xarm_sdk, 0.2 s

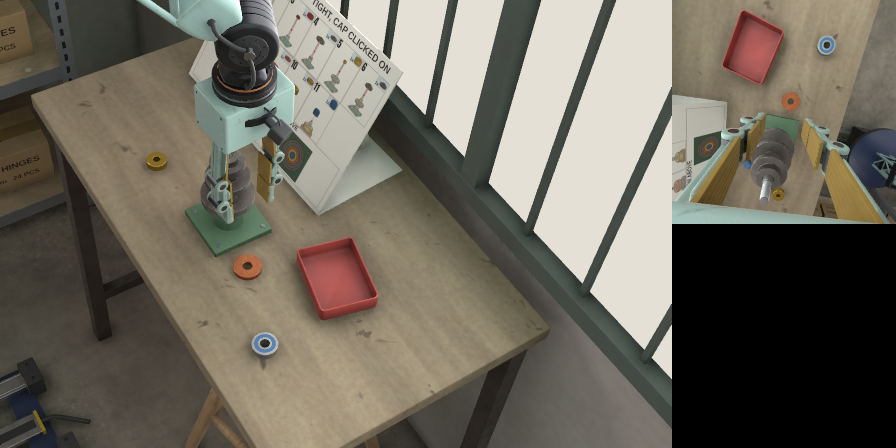R 825 -332 152, 1 0 -100, -100 -7 -1, 63. Camera 309 -1225 1379, 39 49 -78, 84 -54 7
arm.set_servo_cartesian([824.8, -331.9, 151.7, -179.7, -0.3, -86.0])
arm.set_gripper_position(305)

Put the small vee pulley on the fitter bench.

arm.set_servo_cartesian([830.7, -308.6, 191.1, -180.1, 0.1, -85.9])
arm.set_gripper_position(247)
